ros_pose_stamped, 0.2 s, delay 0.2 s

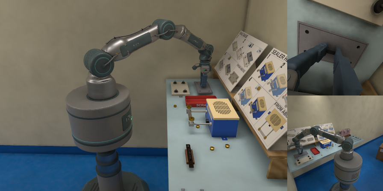R 548 515 31, -1 -1 -100, -17 98 -1, 22. Base. Camera 527 -956 644, -24 87 -43, 97 25 -5
pose: {position: {x: 0.5485, y: 0.5150, z: 0.0313}, orientation: {x: 0.088, y: -0.996, z: 0.003, w: 0.003}}
gripper: {position: 0.0225}
base: {forward: 0.0000, left: 0.0000, turn_left: 0.000}

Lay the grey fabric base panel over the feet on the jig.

pose: {position: {x: 0.5366, y: 0.5129, z: 0.0589}, orientation: {x: 0.088, y: -0.996, z: 0.003, w: 0.002}}
gripper: {position: 0.0002}
base: {forward: 0.0000, left: -0.0002, turn_left: 0.000}
